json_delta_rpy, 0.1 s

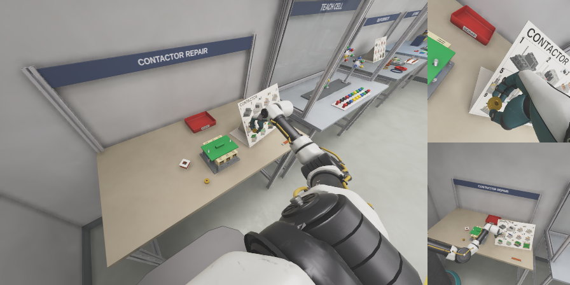R 475 -591 155, 0 0 -100, 100 -9 0, 20, tips 15 30 124, 24 66 125, 6 64 125, -10 43 56, -22 42 51. Base. Head -32 46. Camera 60 -49 708, 59 -36 -72, -52 -85 0

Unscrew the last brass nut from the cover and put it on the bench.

{"arm": {"position": {"x": -8.7, "y": -6.0, "z": -0.2}, "rotation": {"roll": -0.2, "pitch": 0.1, "yaw": -4.0}, "grip": 0.06}}
